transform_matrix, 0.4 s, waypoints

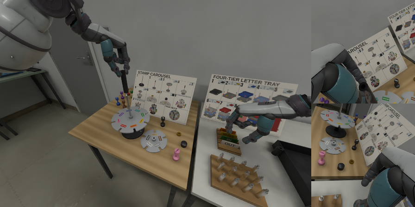R 622 -163 168, -13 8 -99, 50 86 0, 20, tips 21 30 153, 22 86 155, 9 55 92. L 602 328 360, -2 -20 -98, -98 19 -2, 5, tips 22 -40 153, 24 -76 155, 9 -56 79. Base. Head 22 35. Camera 257 34 497, 76 31 -57, 38 -92 0
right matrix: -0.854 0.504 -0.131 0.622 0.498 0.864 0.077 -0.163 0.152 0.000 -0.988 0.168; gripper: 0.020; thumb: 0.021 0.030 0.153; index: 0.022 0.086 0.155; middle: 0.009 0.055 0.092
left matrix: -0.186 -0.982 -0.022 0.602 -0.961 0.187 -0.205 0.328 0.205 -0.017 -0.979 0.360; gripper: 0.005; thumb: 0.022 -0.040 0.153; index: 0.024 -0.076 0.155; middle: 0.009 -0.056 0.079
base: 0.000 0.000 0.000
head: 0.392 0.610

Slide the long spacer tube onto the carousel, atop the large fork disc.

right matrix: -0.851 0.509 -0.128 0.621 0.503 0.861 0.082 -0.163 0.152 0.005 -0.988 0.168
left matrix: -0.186 -0.982 -0.020 0.602 -0.961 0.186 -0.206 0.328 0.206 -0.019 -0.978 0.350; gripper: 0.000; thumb: 0.023 -0.057 0.148; index: 0.027 -0.058 0.149
